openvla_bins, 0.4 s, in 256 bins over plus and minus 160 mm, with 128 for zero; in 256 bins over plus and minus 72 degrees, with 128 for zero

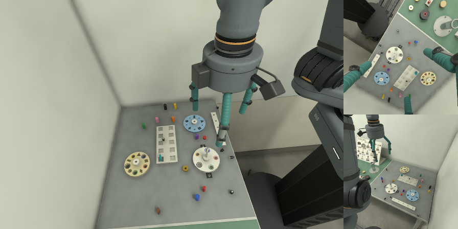R 122 17 426, 9 66 74, -17 75 -64, 128. Base. Camera 711, -9 -66 -74

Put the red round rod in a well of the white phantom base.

128 128 128 128 128 128 255 138 82 144
